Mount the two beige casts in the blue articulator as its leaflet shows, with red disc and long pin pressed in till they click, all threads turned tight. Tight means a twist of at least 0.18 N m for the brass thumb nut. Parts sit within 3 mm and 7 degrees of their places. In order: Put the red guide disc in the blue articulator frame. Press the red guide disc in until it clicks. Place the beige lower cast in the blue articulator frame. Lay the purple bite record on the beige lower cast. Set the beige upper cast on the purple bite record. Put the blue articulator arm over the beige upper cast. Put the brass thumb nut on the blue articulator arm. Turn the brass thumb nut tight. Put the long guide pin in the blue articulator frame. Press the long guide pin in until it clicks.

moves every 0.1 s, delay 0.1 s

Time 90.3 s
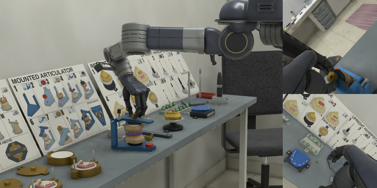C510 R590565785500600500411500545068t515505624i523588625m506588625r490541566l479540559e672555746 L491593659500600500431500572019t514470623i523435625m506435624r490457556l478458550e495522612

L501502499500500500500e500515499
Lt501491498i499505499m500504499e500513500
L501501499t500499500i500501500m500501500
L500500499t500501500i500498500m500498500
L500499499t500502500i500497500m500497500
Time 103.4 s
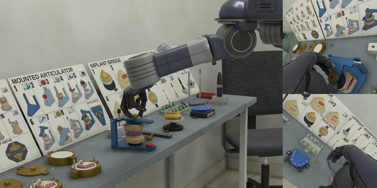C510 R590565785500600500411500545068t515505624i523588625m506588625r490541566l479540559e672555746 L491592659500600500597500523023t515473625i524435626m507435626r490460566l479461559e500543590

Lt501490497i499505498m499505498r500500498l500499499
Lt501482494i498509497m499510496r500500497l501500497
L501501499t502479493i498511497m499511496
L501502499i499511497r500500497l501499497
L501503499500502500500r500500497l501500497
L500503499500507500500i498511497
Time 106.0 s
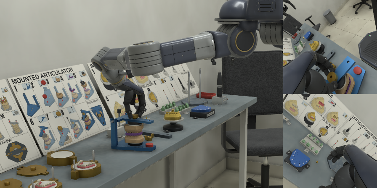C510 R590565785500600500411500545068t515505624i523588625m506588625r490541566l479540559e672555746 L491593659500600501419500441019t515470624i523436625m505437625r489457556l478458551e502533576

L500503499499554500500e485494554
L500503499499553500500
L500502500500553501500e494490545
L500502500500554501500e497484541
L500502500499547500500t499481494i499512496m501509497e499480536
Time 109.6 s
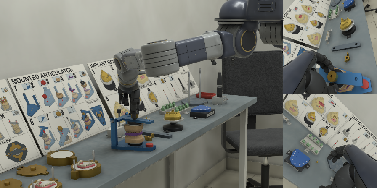C510 R590565785500600500411500545068t515505624i523588625m506588625r490541566l479540559e672555746 L491593659500600499506499400036t515479624i524428625m506427625r490460566l478461559e512531560

L502500500501468500500
L502500499500470500500
L501499500500470500500
L500499500500469500500
L500500500500463500500
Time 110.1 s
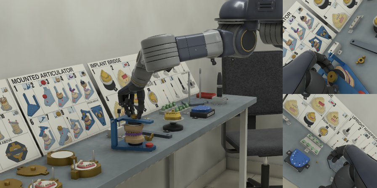C510 R590565785500600500411500545068t515505624i523588625m506588625r490541566l479540559e672555746 L491593659500600500561500421036t515479624i524428625m506427625r490460566l478461559e512528559

L501500500500455500500
L500499500500450501500e477524544
L500500500500448500500
L501500500499454500500e482519554
L501500500499464500500e487509544
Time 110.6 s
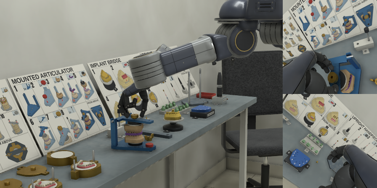C510 R590565785500600500411500545068t515505624i523588625m506588625r490541566l479540559e672555746 L491593659500600501600500496036t515479624i524428625m506427625r490460566l478461559e503541577

L501500499499478500500e492500527
L501500498499491500500
hold
hold
L501500499
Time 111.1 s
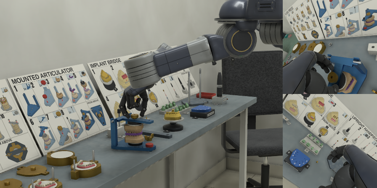C510 R590565785500600500411500545068t515505624i523588625m506588625r490541566l479540559e672555746 L491592659499600500597501523036t515479624i524428625m506427625r490460566l478461559e500543590

hold
hold
L501500499
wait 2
Lt500495500i500505500m500506500
Lm500505500
Lt501494499i500502500m500503499r500500499
Lt500497500i500503500m500504500r500499500
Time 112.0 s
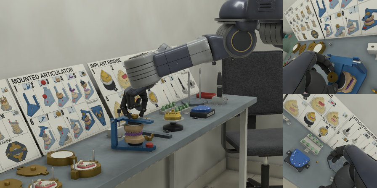C510 R590565785500600500411500545068t515505624i523588625m506588625r490541566l479540559e672555746 L492593659500600500597500523027t515475624i524432625m506432625r490460566l478461559e500543590

Lt500497500i500504500m500505500
Lr500500501
Lt500497501i500499500m500499500
L501500499t500495499i500502500m500503499
Lt501487496i499506498m499507497r500500497l501500498
Lt502481493i498511497m499512495
L500501499r500500497l501500497
L500502499t502481494i499511497m500511496r500500497
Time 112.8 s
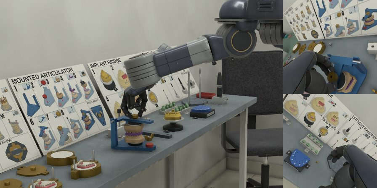C510 R590565785500600500411500545068t515505624i523588625m506588625r490541566l479540559e672555746 L492593659500600500597500523020t515470624i523435625m506436625r490460564l479460557e500543590

L501503499500501500500r500500497l501500498
L501503499500505500500r500500497l500500498
L501503499500513499500r500500497l500500498
L501503499500523499500e505490476
L501503499500533500500r500499497l500499498
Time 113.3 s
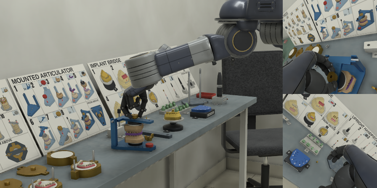C510 R590565785500600500411500545068t515505624i523588625m506588625r490541566l479540559e672555746 L491593659500600500600500509019t515470624i524436625m506436625r490460560l479460554e500543587

L501503498500543500500e516481454
L501503498500549499500
L502503498500549499500m500509497r500499499l500499498e522475457
L502503498500547500500e516464472
L502503498501539500500e510460485
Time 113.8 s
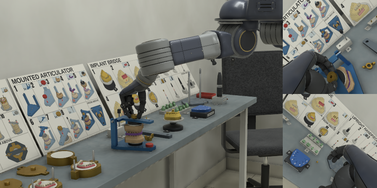C510 R590565785500600500411500545068t515505624i523588625m506588625r490541566l479540559e672555746 L491593659500600499574500433019t516470624i524436625m506436625r490459557l478459552e509531565

L501502498501531499500t501481494r500499499
L501502498500528499500
L501503498500527500500
L500502498501527500500
Re500500501 L500502498500528500500e499524498
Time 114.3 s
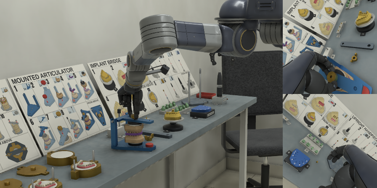C510 R590565785500600500411500545068t515505624i523588625m506588625r490541566l479540559e672555746 L491593659499600500525500403019t516470624i524436625m506436625r490458556l478459551e511516562

L501502498500529500500
L501502498500536499500e493532510
L500503498500545499500
L500502499500550500500e481519532
L500502499500552500500
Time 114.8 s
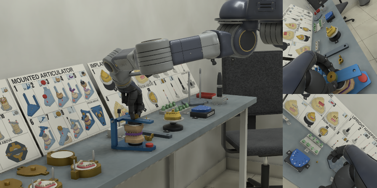C510 R590565785500600500411500545068t515505624i523588625m506588625r490541566l479540559e672555746 L491593659500600500457500410019t516470624i524436625m506436625r490458556l478459551e508531565

L500503499500552500500e478502546
L501502499499552500500
L501502499499552500500e483497553
L500503499500552500500
L500502499500546500500e492493543
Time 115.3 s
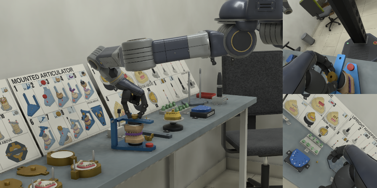C510 R590565785500600500411500545068t515505624i523588625m506588625r490541566l479540559e672555746 L491593659500600501401500486019t516470624i524436625m506436625r490458556l478459551e498532589

L500502499499537501500
L500502499499522501500
L500502499499506500500
L500502499500499500500
hold
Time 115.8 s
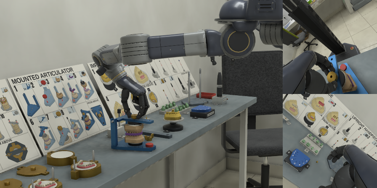C510 R590565785500600500411500545068t515505624i523588625m506588625r490541566l479540559e672555746 L491593659500600500404500529019t516470624i524436625m506436625r490458556l478459551e495529603

hold
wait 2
Lt500480493m500509497r499499499e501510500
Le502516499
Lt500488497i498506499m500505499r500499500
L500501499t500498500i500501500m500501500r501501500
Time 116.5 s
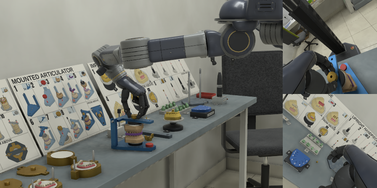C510 R590565785500600500411500545068t515505624i523588625m506588625r490541566l479540559e672555746 L491593659500600500404500529019t515470624i524436625m506436625r490457556l478458551e496533603

L500500499t500501500i500499500m500499500
L500499499t500502500i500498500m500498500e499495502
L500499499500499500500t500503500i500497500m500497500e499491501
L501499499500497500500t500506500i500494500m500494500r500500502l500501501e499494501
L501499498500492500500m500494500r499499504e500497495
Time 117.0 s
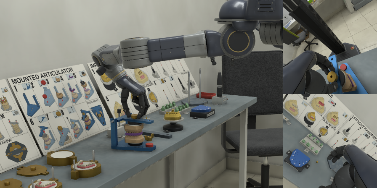C510 R590565785500600500411500545068t515505624i523588625m506588625r490541566l479540559e672555746 L491593659500600500404500528025t515473624i524433625m506433625r491458556l478458551e496531603

L501499498500481500500r499501505l500501504
L500499498500468500500t500502500i499499500e504504473
L501500498501458500500r500503504l501501506
L501500497501452500500r500502503
L500499498501449500500r500501503l501501504
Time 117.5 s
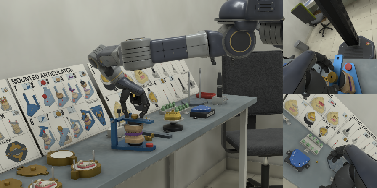C510 R590565785500600500411500545068t515505624i523588625m506588625r490541566l479540559e672555746 L491593659500600500402500482035t515478624i524428625m506427625r490460562l478460555e497532591

L501499498500448500500e520507453
L501499499501448500500r500499502
L501500499501450500500l500500501e522495460
L501500499501453500500
L501499499501456500500e514479478
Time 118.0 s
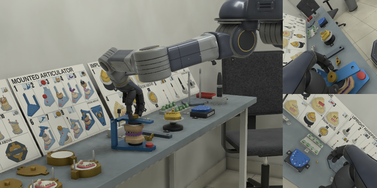C510 R590565785500600500411500545068t515505624i523588625m506588625r490541566l479540559e672555746 L491593659500600500460500408036t515478624i524428625m506427625r490460565l479461559e508535566

L501499500500462500500
L502500500500469500500
L502500500500472501500e499468501
L502499499500472500500e497472506
L502499500501472500500
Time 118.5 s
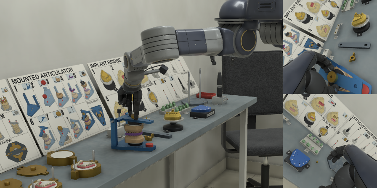C510 R590565785500600500411500545068t515505624i523588625m506588625r490541566l479540559e672555746 L491593659500600499528499404036t515478624i524428625m506427625r490460566l479461560e512520560

L501500500501471500500
L500500499500471500500
Re500499500 L500500499500464500500e488525516
L500500500500455500500
L500499501500449500500e476527544
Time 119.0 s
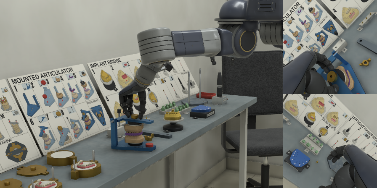C510 R590565785500600500411500545068t515505624i523588625m506588625r490541566l479540559e672555746 L492593659500600500576500435036t515478624i524428625m506427625r490460566l479461560e509525564

L500499501500448500500
L500500501499455501500e481518550
L501500499499464500500
L502500498499478500500
L502500498499491500500
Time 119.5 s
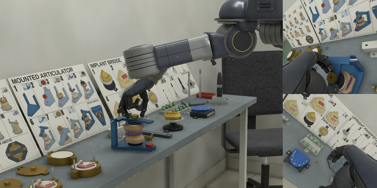C510 R590565785500600500411500545068t515505624i523588625m506588625r490541566l479540559e673555746 L491593660499600501599500516036t515478624i524428625m506427625r490460566l479461560e499537587

hold
L500500499
Lt500499500i500502500m500502500
Lt500491500i500510500m500510500
Lt500489500i500512500m500512500
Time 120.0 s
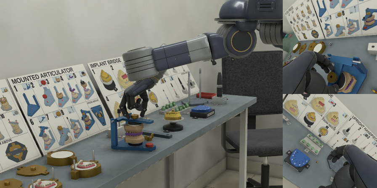C510 R590565785500600500411500545068t515505624i523588625m506588625r490541566l479540559e673555746 L492593659499600500597501524035t515478624i524428625m506428625r490460566l479461560e498539590

Lt500489500i500508500m500511500
Lt500500499i500501499m500502499
Lt501487495i499507497m499506496r500500499l500500498
Lt502474490i498513495m499512493r500500497l501500497
Lt503469487i497516494m499516492
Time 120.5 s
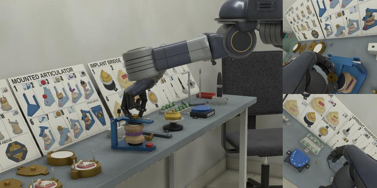C510 R590565785500600500411500545068t515505624i523588625m506588625r490541566l479540559e673555746 L491593659499600500597501524021t515472624i524436625m506435626r490460566l479461559e498539590

Lt503470488m500515493r500500497l501499497
L501501499t503470487i497516494m500516493r500500497
L500503499t503470488i498517494l500500498
L500503499500504499500r500500497l500500498
L501503499500509499500
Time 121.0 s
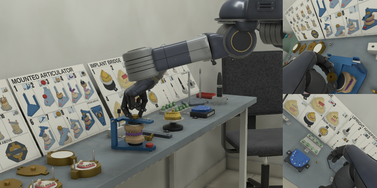C510 R590565785500600500411500545068t515505624i523588625m506588625r490541566l479540559e673555746 L491593659499600500597501524019t515470623i524437625m506436625r490460561l479460555e499539590

L501503499500518500500r500499497l500499498e503490482
L501503499500528500500
L501502498500537499500e512482459
L501503498500545499500t504469487r500499499l500499498
L501503498500548500500e522478455
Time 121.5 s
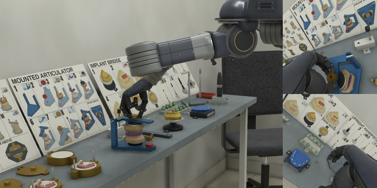C510 R590565785500600500411500545068t515505624i523588625m506588625r490541566l479540559e672555746 L492593659500600500598500482018t515470624i525438625m507436625r490459558l479459553e502533578

L501503498500548500500
L501503498500542500500r499499499e515469477
L501503498501532500500e508467492
L501503498501526499500
L500502498500524499500e501473505
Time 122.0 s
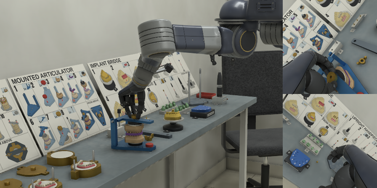C510 R590565785500600500411500545068t515505624i523588625m506588625r490541566l479540559e672555746 L492594659499600500556500417018t515470624i525438625m507436625r490458556l478459551e510517563

L500502498500523500500
L499502498500523500500e500507497
L499502498501524500500
L500503498501524500500e499533496
L500502498500528500500
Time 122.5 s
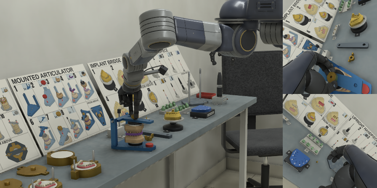C510 R590565785500600500411500545068t515505624i523588625m506588625r490541566l479540559e672555746 L491593659500600500514500401018t516470624i525437625m507436625r490458556l478459551e511515562

L500502499499537500500e492533509
L499503499500544500500
L499503499500547500500e482522531
L500502499500549500500e479509539
L500502499500549500500
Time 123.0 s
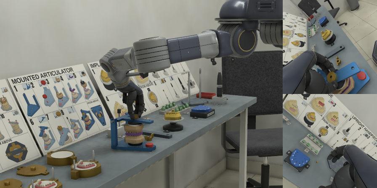C510 R590565785500600500411500545068t515505624i523588625m506588625r490541566l479540559e672555746 L491594659499600500446500416018t516470624i525437625m507436625r490458556l478459551e505530570

L500502500500547500500e482502546
L500502500499540500500
L500502499499531500500
L500502499500524500500e494498525
L500502499500519500500
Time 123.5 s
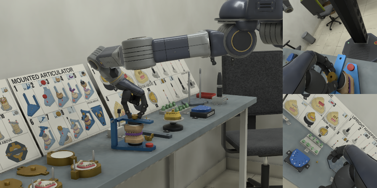C510 R590565785500600500411500545068t515505624i523588625m506588625r490541566l479540559e672555746 L491593659500600500402500479018t516470624i525437625m507436625r490458556l478459551e497531590

L500502499500517500500
L500502499500516500500
L500502499500516500500i496517494m499515494r500499499
L500502499500517501500e498496515
L500502500500517501500
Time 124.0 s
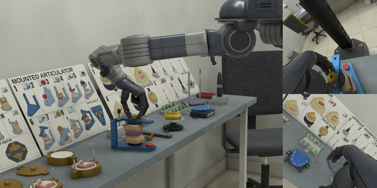C510 R590565785500600500411500545068t515505624i523588625m506588625r490541566l479540559e673555746 L491593659501600501401501511018t517470624i525437625m506437625r490458556l478459551e496530599

L500502500500517500500
L500502499500517500500
L500502499500516500500t498470487m500513494e499496514
L500502499500516500500
L500502499500517501500
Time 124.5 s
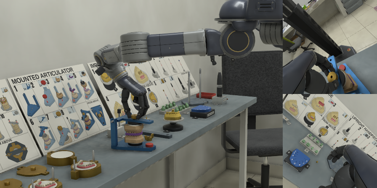C510 R590565785500600500411500545068t515505624i523588625m506588625r490541566l479540559e673555746 L491593659501600500409501541018t520470624i524436625m506438625r490457556l478459551e495528606

L500502499500517501500
L499502499500517500500t496470487
L499502499500517500500e500495512
L500502499500515500500e500490511
L500502499500509501500t495470487m500512495
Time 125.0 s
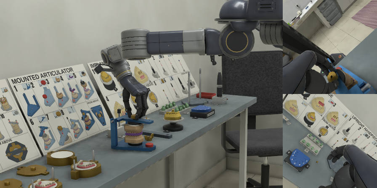C510 R590565785500600500411500545068t515505624i523588625m506588625r490541566l479540559e673555746 L491593659501600500426501567018t520470623i523436625m506438625r490457556l478459551e495526611

hold
hold
Lt498473490i498517494m500511496
L499501499t496487496i499508498m500505498
L499499499t500501500i500499500m500499500
L499497499501500500500t500502500i500498500m500498500
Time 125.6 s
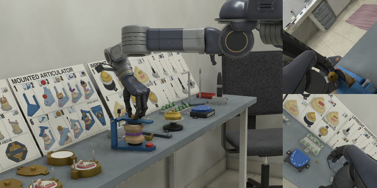C510 R590565785500600500411500545068t515505624i523588625m506588625r490541566l479540559e673555746 L491593659500600500431500572019t520470624i524435626m506437625r490457556l478459551e495524612

L499487500501497500500t499503500i500498500m500497500e500489501
L498477502500491500500t499504500i500497500m500497500e501479502
L496480509500481500500t498506500i500495499m500494499r500501502l500501501e501486505
L495490516500472500500t497505501m500495500r500502506l501502505e500501507
L493496520500468500500t496503501i500497500m500496500r500501505l500501504e500509505
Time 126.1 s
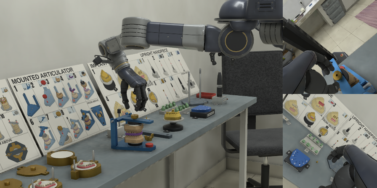C510 R590565785500600500411500545068t515505624i523588625m506588625r490541566l479540559e673555746 L490586663500600500417500556031t519476624i524430625m506431625r490458557l478459551e496518613

L492498520501467500500r500501503l501502504e499509503
L492500519501467500500r500500502l500501504e500505499
L492501519501467500500t499500500r500500502l501501504e499506499
L492501520500467500500r500500502l500499503
L492501519500467500500r500500502l501500502
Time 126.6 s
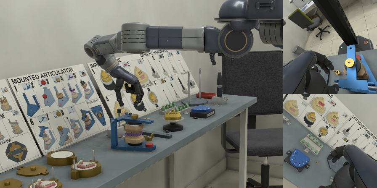C510 R590565785500600500411500545068t515505624i523588625m506588625r490541566l479540559e673555746 L485586675500600500400500495035t515478625i524428626m506428625r490459563l479461558e495522613

L493502519501468500500r500500502
L493502520501468500500r500500502
L492502520501467501500
L492502519501467501500r500501501e499499488
L493503519500467500500e500496489
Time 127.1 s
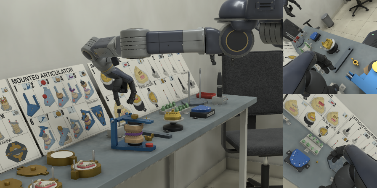C510 R590565785500600500411500545068t515505624i523588625m506588625r490541566l479540559e673555746 L480587686500600500422500437035t515478625i524428626m506428625r490459565l479461560e495525608

L493503520500468500500e500496491
L492503519501468501500e500495493
L493503519501467501500e500489496
L493504519500467500500e501486500
L494504518501470500500e501483506
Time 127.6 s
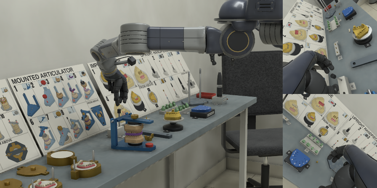C510 R590565785500600500411500545068t515505624i523588625m506588625r490541566l479540559e673555746 L476589698501600500475500403035t515478625i524428626m506428625r490460566l479461560e495522604

L497503511501482501500e501489505
L500501503500494501500
hold
hold
L500499498
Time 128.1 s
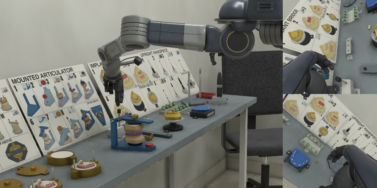C510 R590565785500600500411500545068t515505624i523588625m506588625r490541566l479540559e673555746 L474590702500600500497500400035t515478625i524428626m506428625r490460566l479461560e495517606

hold
L501504499
L501513499
L501518499500500501500
L501517499
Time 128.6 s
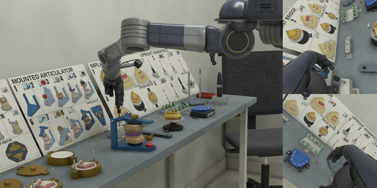C510 R590565785500600500411500545068t515505624i523588625m506588625r490541566l479540559e673555746 L474594702500600500497500400035t515478625i524428626m506428625r490460566l479461560e495519606

L501511499
hold
hold
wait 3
L500499498
hold
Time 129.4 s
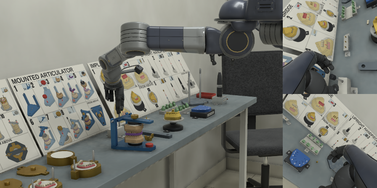C510 R590565785500600500411500545068t515505624i523588625m506588625r490541566l479540559e673555746 L475598702499600500497500400035t515478625i524428626m506428625r490460566l479461560e495522607

L500499499
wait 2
Lt500495500i500505500m500504500
Li500506500
Lt500495500i500506500m500505500
Lt500495500i500506500m500505500
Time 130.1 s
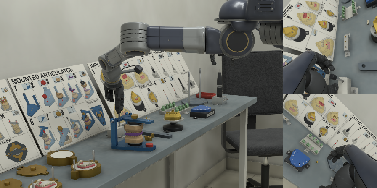C510 R590565785500600500411500545068t515505624i523588625m506588625r490541566l479540559e673555746 L474598702499600500497500400028t515475625i524431626m506431625r490460566l479461560e495522607

Lt500495500i500506500m500505500
Lt500495500i500506500m500505500
Lt500496500i500506500m500505500
Lt500495500i500506500m500505500
Lt499495500i500507500m500505500
